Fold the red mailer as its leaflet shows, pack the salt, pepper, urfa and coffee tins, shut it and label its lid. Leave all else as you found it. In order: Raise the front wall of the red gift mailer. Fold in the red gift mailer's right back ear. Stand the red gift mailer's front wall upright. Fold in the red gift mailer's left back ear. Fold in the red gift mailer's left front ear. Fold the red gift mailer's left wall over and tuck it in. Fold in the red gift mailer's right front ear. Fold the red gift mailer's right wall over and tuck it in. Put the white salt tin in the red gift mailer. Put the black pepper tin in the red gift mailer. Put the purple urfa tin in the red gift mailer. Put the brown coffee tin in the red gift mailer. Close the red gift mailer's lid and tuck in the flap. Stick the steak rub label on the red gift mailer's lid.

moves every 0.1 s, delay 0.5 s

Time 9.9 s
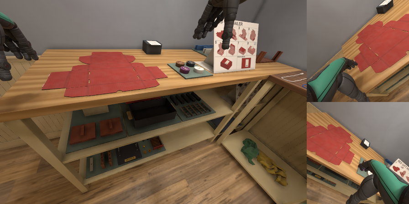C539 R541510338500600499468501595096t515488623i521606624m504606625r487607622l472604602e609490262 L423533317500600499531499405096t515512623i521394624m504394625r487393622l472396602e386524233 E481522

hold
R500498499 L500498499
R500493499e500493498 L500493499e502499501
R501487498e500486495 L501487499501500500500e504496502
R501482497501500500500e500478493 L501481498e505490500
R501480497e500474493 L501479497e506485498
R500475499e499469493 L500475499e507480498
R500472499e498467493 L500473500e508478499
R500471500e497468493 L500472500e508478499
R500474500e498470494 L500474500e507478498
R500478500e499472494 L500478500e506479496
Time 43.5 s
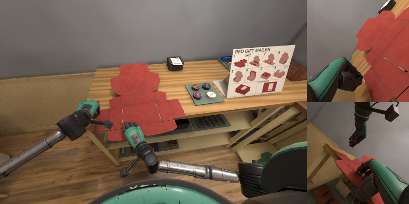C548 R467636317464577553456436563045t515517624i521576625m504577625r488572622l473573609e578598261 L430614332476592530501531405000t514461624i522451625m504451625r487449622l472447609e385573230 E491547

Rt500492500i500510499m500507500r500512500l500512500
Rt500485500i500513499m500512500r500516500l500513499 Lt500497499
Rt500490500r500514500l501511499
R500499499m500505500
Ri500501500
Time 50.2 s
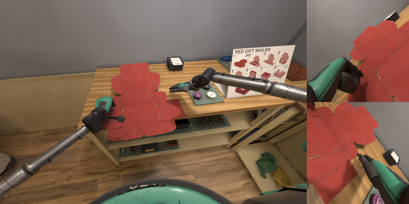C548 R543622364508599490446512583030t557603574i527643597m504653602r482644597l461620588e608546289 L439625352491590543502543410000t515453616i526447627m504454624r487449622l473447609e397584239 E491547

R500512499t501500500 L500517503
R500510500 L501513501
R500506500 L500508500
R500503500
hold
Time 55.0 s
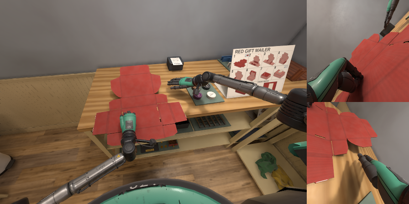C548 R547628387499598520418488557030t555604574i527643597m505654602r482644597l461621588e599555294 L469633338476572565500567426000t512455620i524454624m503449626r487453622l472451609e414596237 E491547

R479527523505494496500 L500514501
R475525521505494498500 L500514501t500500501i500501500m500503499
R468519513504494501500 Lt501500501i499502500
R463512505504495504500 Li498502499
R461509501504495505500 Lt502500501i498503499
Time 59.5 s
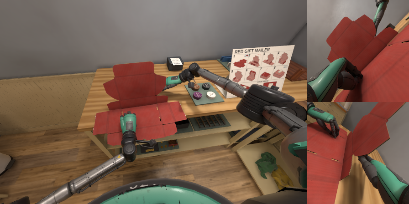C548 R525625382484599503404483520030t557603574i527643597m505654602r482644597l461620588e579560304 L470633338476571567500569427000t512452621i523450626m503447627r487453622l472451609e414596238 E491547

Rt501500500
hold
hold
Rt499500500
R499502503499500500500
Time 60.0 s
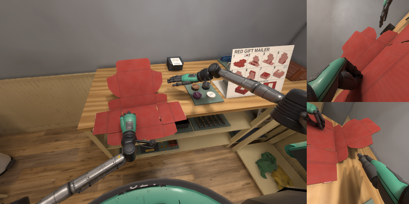C548 R546620384484598509413482545030t556604574i527643597m505654602r482644597l460621588e597556295 L469633339476571567500569427000t512452621i523450626m503447627r487453622l472451609e414596239 E491547

R499503503t498501500
hold
hold
Rt499500500
hold
Rt503498501i499498502l500500499
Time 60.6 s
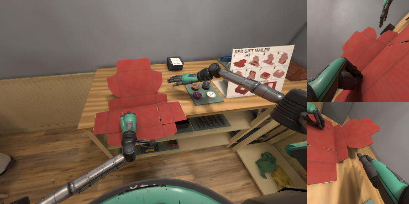C548 R546620384485598508412483545031t557603574i527643597m505654602r482644597l460621588e597556295 L470633338476571567500569427000t512452621i523450626m503447627r487453622l472451609e414596238 E491547

Rt519481511i498490510m499494506r500498503
Rt522453530i496478520m499481515r502491510l501500501
Rt500425543i495470522m499466520r504478517l505495505
Rt456411539i496478514m500466515r504474517l509488510
Rt442430520i498483508m500477507r503474513l509487511
Rt460460503m500486502
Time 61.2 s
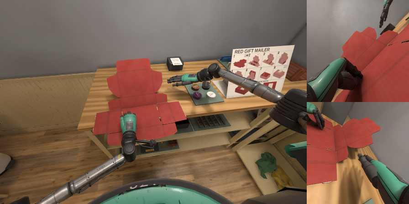C548 R546621384485598508412483545030t555604575i527643597m505654602r482644597l461620588e597557295 L470633338476571567500569427000t512452621i523450626m503447627r487453622l472451609e414596238 E491547

Rt484482497i500496502r501491503
Rt491493498l501499501
hold
R500501502500501500500t496503501i500494502m500497501r500497501l500497501
R497500496499507500500t499509501i500489501m500491500r500491500l501492504
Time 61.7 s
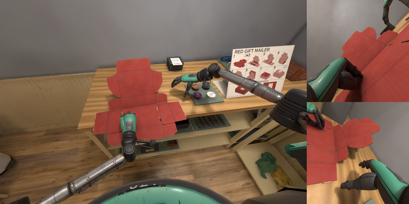C548 R546621384485598508412483545092t536505626i521610622m504613624r487615618l469609599e597557295 L470633338476571567500569427000t512452621i523450626m503447627r487453622l472451609e414596238 E491547

R494498488497514501500t500512501i500489501m500488500r500487500
R492496482496518502500t500512500i500490499m500488500r500488500
R492496481496519502500t500512500i500490500m500488500r500488500l500493503
R491496481496519502500t500512500i500489500m500488500r500488500l500492503
R491497481496519502500t500513500i500488500m500488500r500488500l500490502
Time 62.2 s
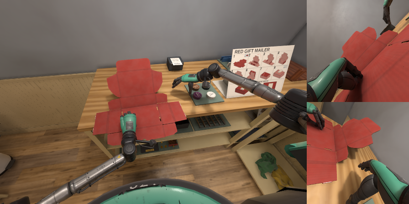C548 R546620384485598508413483545096t515488623i521605625m504605625r488606621l472602603e597557295 L470633338476571567500569427000t512452621i523450626m503447627r487453622l472451609e414596238 E491547

R491496482495519502500t500512500i500489500m500488500r500488500l500488500
R491497482495519502500t500503500i500499500m500499500r500495500
R489499485495519502500t501516498i500492499m500496499r500496500l500493500
R488502490496518502500t500501500i500496500m500496500l500498500
R485510505497515502500t500502500i500497500m500498500l500498500e491507509
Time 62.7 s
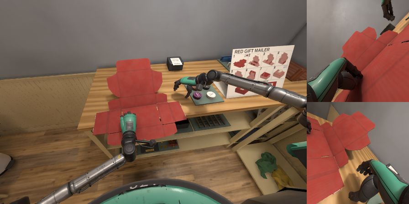C548 R542618375485599507430484569063t515508624i521585626m504586625r488586621l472591609e608551288 L469633338476571567500569427000t512452621i523450626m503447627r487453622l472451609e414596238 E491547

R482519519498511501500t499496500m500498500
R479524527498506500500t500499500m500499500
R477523526
R473518515500501500500
R471512502
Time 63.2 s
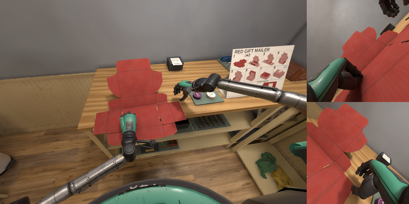C548 R537617366484599505456488589035t516524624i521573625m504575625r488575622l473577609e612548284 L470633338476571567500569427000t512452621i523450626m503447627r487453622l472451609e414596238 E491547

R482504489
R496498480
R503494472
R499492468
R491493468
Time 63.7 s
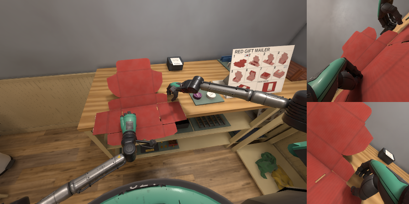C548 R526626374483599504466490593038t515521624i521573625m504573625r488574622l472576609e601555293 L470633338476571567500569427000t512452621i523450626m503447627r487453622l472451609e414596238 E491547

R484495471i500498500
R479498478e498502501
R475500485
R471504491
R469508496500500500500i501499500
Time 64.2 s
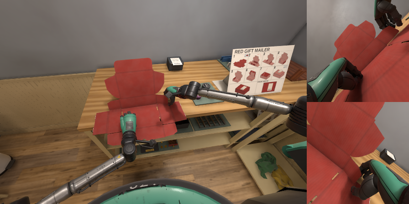C548 R522624363483598505466489594038t515521624i521574625m504573625r488574622l472576609e604556289 L469633338476571567500569427000t512452621i523450626m503447627r487453622l472451609e414596238 E491547

R469510503503503501500
R471509509505508502500
R475509514505511502500
R480508517504512501500i500501500
R485507517500510500500
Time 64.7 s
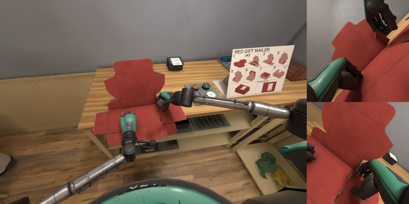C548 R511623351483598505466490593038t515521624i521573625m504573625r488574622l472576609e602559290 L469633338476571567500569427000t512452621i523450626m503447627r487453622l472451609e414596238 E491547

R488505516495508499500e478501512
R492504513494505499500i500502500
R495503510496503499500
R498504506
R500502502499500500500
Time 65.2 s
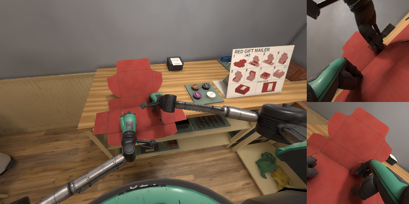C548 R498627355483598514479483596037t515521624i521572625m504573625r488574622l472576609e590569294 L470633338476571567500569427000t512452621i523450626m503447627r487453622l472451609e414596238 E491547

R509499492502494501500i500503500
R520494481505487501500
R530492479502484500500i500501500
R532491484496485499500
R522494493495491499500i500499500
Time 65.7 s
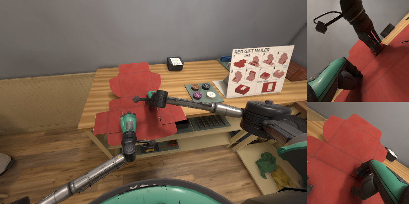C548 R494629360485598509487489599037t515521624i521572625m504573625r488574622l472576609e582569298 L470633338476571567500569427000t512451621i523450626m503447627r487453622l472451609e414596238 E491547

R508497499497496499500
hold
hold
hold
R501487499 L499506502
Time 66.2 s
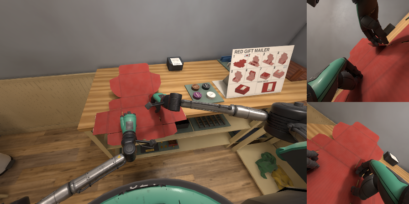C548 R504625352483598508469487594038t515521624i521574625m504573625r488574622l472576609e597564292 L469633339476571567500569427000t512451621i523450626m503447627r487453622l472451609e414596239 E491547

R502473496499499500500t500496500i500503500m500504500r500503500l500503500 L499499502
R502466495500496499500t500491500i500509500m500509500r500509500l501506500e510481501 L499490502t503501501i498506497
R501471495500492499500r500508500 L500483499499501500500i498505498
R500480496500486498500l500505500 L502482483499504498500t503508502i500496501m500496499r499491501l498492502
R500489497500482497500l499504500 L505487466499507495500t503524504i501480503m500484501r499479502l497481503
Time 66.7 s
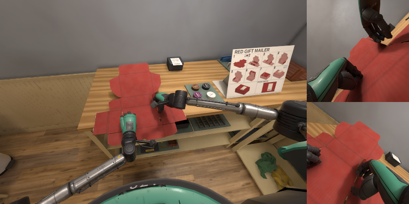C548 R506624351483598505466489593038t515521624i521573625m504573625r488574622l472576609e599562291 L470633338476571567500569427000t512452621i523450626m503447627r487453622l472451609e414596238 E491547

R500494499501481497500 L507490457499508493500t503533503i501468501m499474499r498470501l500469500e475489477
R499496500501480497500l500501500 L507490457499509493500t501528501i499474499m501481499r500475499
R499498501501480497500 L507491457498509493500i498484498m501485498r502486498
R500498502501480497500 L508493458498509493500r502493499l501493499
R500499501500480498500 L508501464499508494500
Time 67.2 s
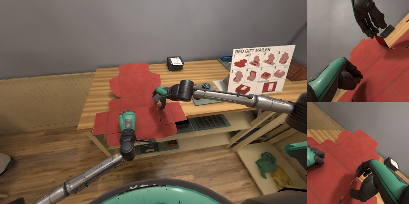C548 R507611347484599503455490589055t515512624i521582625m504582625r488582622l473582609e603554290 L470628336478573565499567425000t512453621i522451625m503447626r487451622l472449610e411595236 E491547

R500499500500480498500 L507511471499507495500r500499500
R499500500501481497500 L506522485
R499500501501481497500 L504528498e506505502
R499501501501480497500 L504526510
R500501501501480497500 L502519518
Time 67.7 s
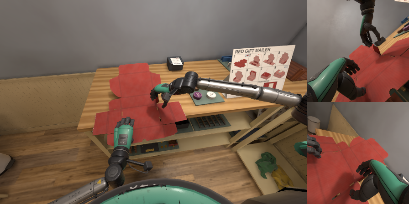C548 R507609347489599501427492568056t515512624i521582625m504582625r488583622l473585609e604549291 L474623314498576565495565424054t515488624i521418625m504419625r487418622l472417610e400588224 E491547

R500502500501480497500 L501511522
R500502500501480497500 L500503522
R499503500501480497500 L499500514
R499505501501480497500 L500499506
R499509501500481497500
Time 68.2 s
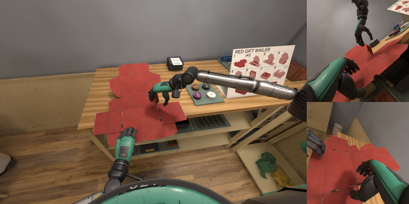C548 R507609348493600499408494540056t515512624i521582625m504582625r488583622l473585609e602548294 L478633308505576564494565424056t515489624i521418625m504418625r487417622l472415609e400588222 E491547

R499514500500482497500e485504509
R500523500501488498500e488506506
R500531500501495499500
R501536500
R500534500500500500500
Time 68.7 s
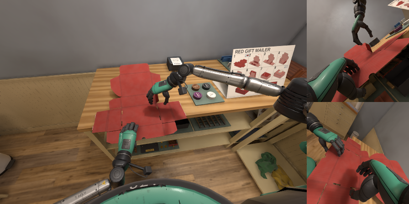C548 R507610348499600499400499505056t515512624i521582625m504582625r488583622l473585609e596550298 L478636316505577564494564424056t515489624i521418625m504418625r487417622l472415609e402591225 E491547

R500528500
R500521500
R500515500
R501512500
R502511499i500501501
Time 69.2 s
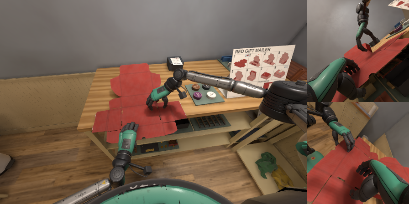C548 R507623348502600500401502488056t515512624i521582625m504582625r488583622l473585609e590555300 L478636316505577564494564424056t515489624i521418625m504418625r487417622l472415609e402591225 E491547

Rm500502501 Lt501498500
R502511500
Rm500502501
Rm499503501
Ri499502501 Lt500498500
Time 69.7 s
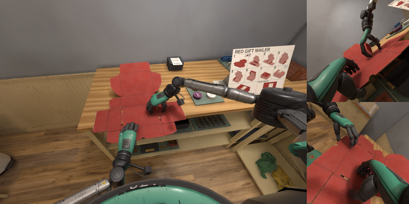C548 R506631349500600500401500488055t515512624i521581625m504581625r488583622l473585609e588559300 L478636316505576564494565424057t515490624i521418625m504418625r487417622l472415609e402591226 E491547

Ri499503501
Rt499500501
Rm500503501 L500501503
Rm500503501 Lt500498500
Rm500503501
Rt499499500i499504501
hold
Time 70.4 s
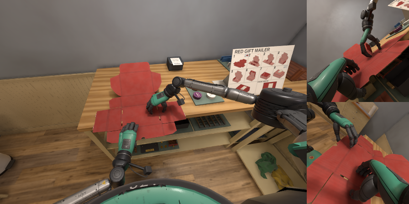C548 R506631349499600500401499488055t515511624i521581625m504581625r488583622l473585609e587559300 L478636316505576564494565424056t515489624i521418625m504418625r487417622l472415609e402591226 E491547

R502513500i499504500 L499499502
R502515500t499498499i499505499m500503500 L499497501t500497500
R502516500 L500492499
Ri499505500 L501486497
L501481498
Ri499506501 L500478501
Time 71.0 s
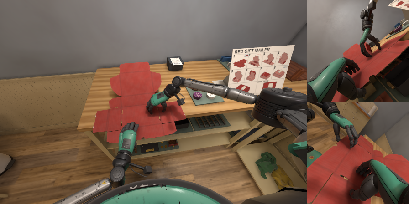C548 R506631349499600500401499488055t515512625i521581626m504582626r488583622l473585609e587559300 L478636316505576564494565424057t515489624i521418625m504418625r487417622l472415609e402591226 E491547

Rm501504501 L499476505
L498475510e493494508
Rt499499501i499506501m501503502 L497476516499501500500
L496479522498501500500
Ri499507501 L495484526497500500500
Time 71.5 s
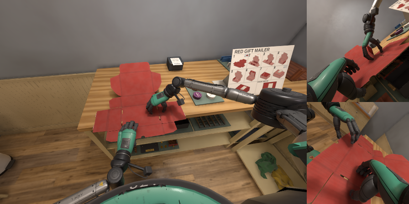C548 R506631349499600500401499488056t515511624i521581625m504582625r488583622l473585609e587559301 L478630315505576564494565424056t515488624i521418625m504418625r487417622l472415609e401590225 E491547

Rm500502501 L495489529496500500500
L495495530494500500500t500492500
Rt498497500i499507500 L495501530493500501500t500491500
L495507528493500501500t500491500
L496511524493500501500t500492500
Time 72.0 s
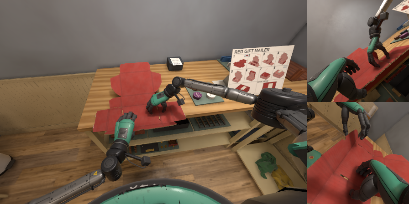C548 R506631349499600500401499488055t516512625i521582626m504583625r488583622l473585609e587559301 L477618321505577563493563423060t515493624i521418625m504418625r487417622l472415609e398587229 E491547

Rm500501501 L497512520493500501500
L497511516494500500500e502498514
Rt498496500i500507500 L498510512495500500500t500498500
hold
Ri500508500 L499505504t500499500
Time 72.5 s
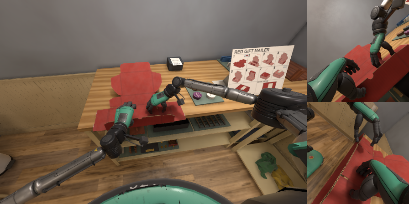C548 R506631349499600501401499488055t516512625i521582626m504583626r488583622l473585609e587559301 L475617333505583555493555417055t515488624i521418625m504418625r487417622l472415609e399587238 E491547

Rm500501501 Lt500500501
hold
Rt497496499 Lt500501500
Lt500502500
Rm500500501 L499504501
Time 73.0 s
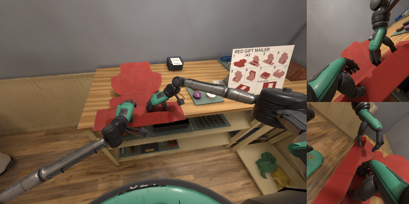C548 R506631349499600501401499488055t516512625i521581626m504583625r488583622l473585609e587559301 L474619338505587548492548413053t515486625i521418625m504418625r487417622l472415609e400586244 E491547

Ri500508500 L500502498499500500500t500502500
R502515499 L501498491500500500500t500502500
Rt500499500m500499500 L502494481504499500500
Rt500500501i501509500 L503495474507499500500t500502499
L505500471508500500500
Rt501501501 L505505472506500499500
L504510475t500499500
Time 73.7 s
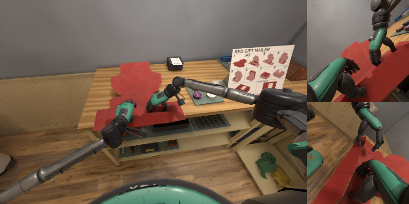C548 R506631349498600501401498488059t514509624i521582625m504583625r488583622l473585609e587560300 L474619337505588548492548413055t515488625i521418625m504418625r487417622l472415609e400586243 E491547

Rt501505500i500501500 L496503485498500500500e492494492
Rt502511499i500495500m500497500 L481486497493500501500e480481503
Rt502517498i500492499m500495499 L466473510488500501500
Ri500491500m500495500 L458474519484500502500
Rt501512499i500494500 L466481519486501501500
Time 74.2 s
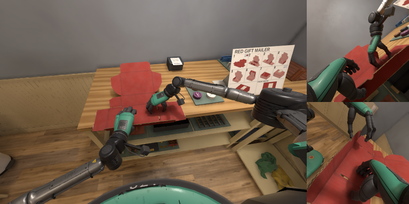C548 R506631349499600501401499488058t514510624i521582625m504583625r488583622l473585609e587559301 L477617323505582557493557418057t515490624i521418625m504418625r487417622l472415609e398587234 E491547

Rt501504500i500497500m500500501 L483490511
Rt500497501i500499501 L496498504
Rt500495501i500500501m500502501
Rt500493501i500500501m500503501
Rt500492501i500501500
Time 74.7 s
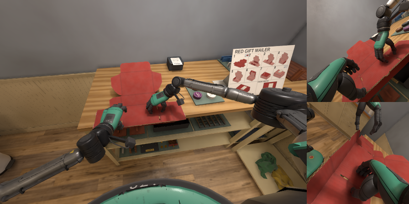C548 R506631349499600500401499488044t515521623i521580625m504579625r488583622l473585609e588559301 L463609324503590543492543410056t515489624i521418625m504418625r487417622l472415609e389577234 E491547

hold
Rt500491501 L501502502
hold
Ri500502501
hold
Rt500491501
L497501504499500500500t500497500i500503500m500502500r500503500l500502500
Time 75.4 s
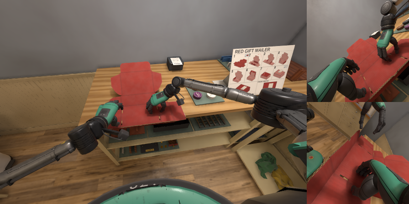C548 R506631349499600500401499488042t515522623i521580624m504579625r488583622l473585609e587559300 L461608325504592539492540409056t515489624i521418625m504418625r487417622l472415609e386572235 E491547

L482505513495499499500t500495500i500505500m500505500r500505500l500507500
L465509524491499497500t500495500i500505500r500505500l500504500
L454511530489499496500t500495500i500505500m500505500r500505500l500503500
L452511531489499496500i500505500m500504500r500504500l500504500
Rt500493501 L453511530489499496500t500496500m500504500
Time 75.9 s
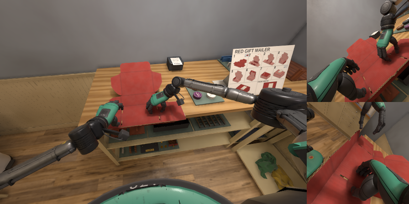C548 R506631349499600501401499488045t515520623i521580625m504579625r488583622l473585609e587559301 L461608325504592539492540409056t515489624i521418625m504418625r487417622l472415610e386573235 E491547

L455511530489498496500t500496500m500501500
L458513532490498496500t501483497i500508498m500504499
L465516534491499496500t500499500i500501500m500500501e504497520
L478521537494500497500t499504501i500498501m500500501
L491524538497500499500i500496501
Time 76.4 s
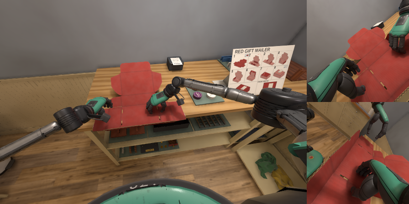C548 R506631349499600500401499488045t515519623i521580625m504579625r488583622l473585609e588559300 L442613336508597525495525403042t516482624i521426625m504425625r488425622l472423610e381564236 E491547

L505526535
L514523530500499500500
L524518520
L528511509
L522502495
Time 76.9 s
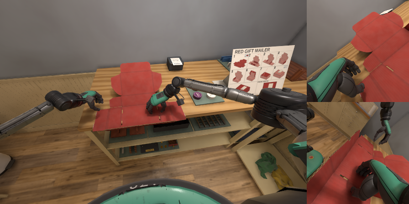C548 R506631349499600501401499488046t515519624i521580625m504579625r488583622l473585609e587559301 L425621352514598511498511401036t515478624i521428625m504427626r488426622l472424610e382562245 E491547

L517495483
L516489474
L521485469
L528487470
L532493475
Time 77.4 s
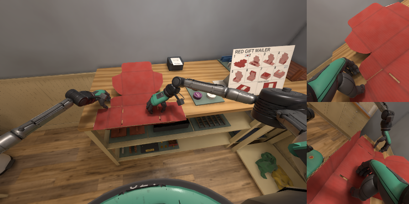C548 R506631349500600500401500488047t517517624i521578625m504579625r488583622l473585609e588559300 L432629362514598511500511401038t515480625i519426625m504427626r488426622l472424610e392570256 E491547

L535498484i503498501e503504501
L535501492i503495502
L534505500i503493502
L532507506499500500500i501496500
L528509512501496500500
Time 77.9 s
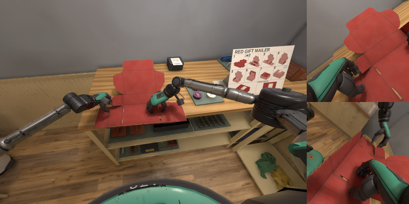C548 R506631350500600501401500489047t517516624i521577625m504579625r488583622l473585609e588559301 L439622349514598512500512401036t515480625i519430624m504427626r488426622l472424610e388569249 E491547

L524510518502492500500
L518510522500490500500i499499500
L514509524498489500500
L510508522498490500500
L507509517499492500500
